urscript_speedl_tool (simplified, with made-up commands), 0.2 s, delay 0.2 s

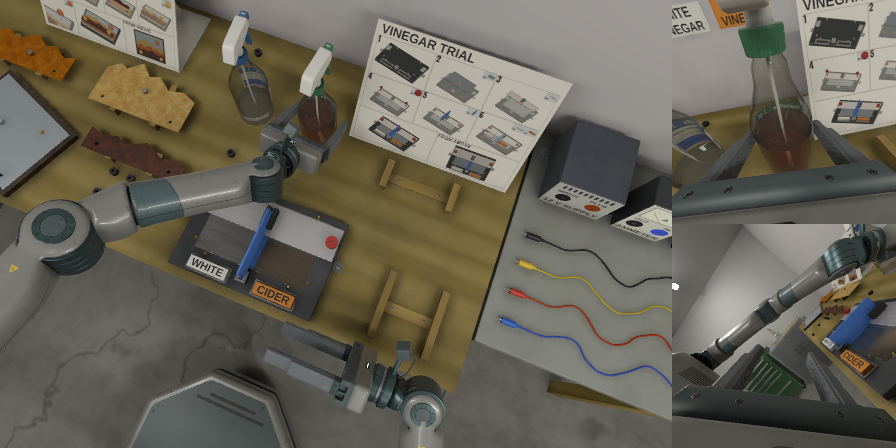R -95 790 14, -92 -1 38, 19 86 48, 84. L -37 898 509, 38 50 78, 90 0 -44, 106. Base. Camera 974, 0 96 28, 100 0 0

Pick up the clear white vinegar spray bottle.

right: speedl(in_tool([0.000, 0.000, 0.000, 0.00, 0.00, 0.00]), a=5)
right: rq_move(88)
left: speedl(in_tool([-0.002, -0.015, -0.181, 0.00, 0.00, 0.00]), a=5)
left: rq_move(45)
set_base([0.000, 0.000, 0.00])
